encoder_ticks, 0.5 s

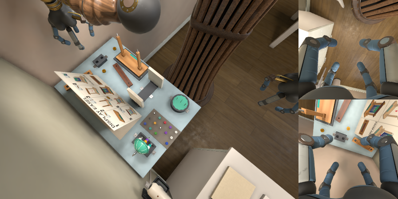R joints 3 57 100 98 -56 -89 -58, 377 -691 1131, 1 4 -100, 68 -73 -3, 108, tips 0 -69 179, 59 0 179, 0 59 179, -58 0 179. L joints 93 61 -136 130 37 -80 99, 347 307 1084, 0 0 -100, -71 -71 0, 90, tips 0 55 179, 55 0 179, 0 -55 179, -54 0 179. Torso joints 740. Base. Camera 745 -161 1740, -28 -11 -95, -34 94 -1
2078,2693,3190,3168,1414,1040,1383,108,0,-69,179,59,0,179,0,59,179,-58,0,179,3110,2738,495,3522,2473,1141,3176,90,0,55,179,55,0,179,0,-55,179,-54,0,179,740,0,0,2048

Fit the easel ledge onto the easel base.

2220,2699,3010,2909,1422,1030,1056,83,0,-56,179,57,0,179,-1,56,179,-56,0,180,3110,2737,494,3521,2472,1142,3176,90,0,55,179,55,0,179,0,-55,179,-55,0,179,741,0,0,2048
